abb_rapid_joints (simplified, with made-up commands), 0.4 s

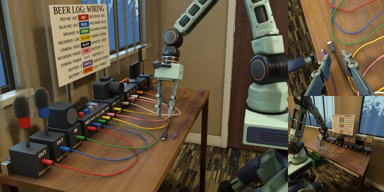R joints 51 18 55 129 9 38 -90, 390 92 91, 2 35 -94, 100 -7 0, 31. Torso joints 280. Base. Camera 87 1077 480, 35 -89 -30, -93 -35 -3
MoveAbsJ [50.7,18.4,55.5,129.2,8.6,37.8,-89.6], v10, fine, tool0;
g_MoveTo 31.0;
Set_torso [279.9];
Set_base [0.0,0.0,0.0];

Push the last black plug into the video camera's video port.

MoveAbsJ [48.0,18.6,57.0,130.4,8.2,36.8,-89.6], v80, fine, tool0;
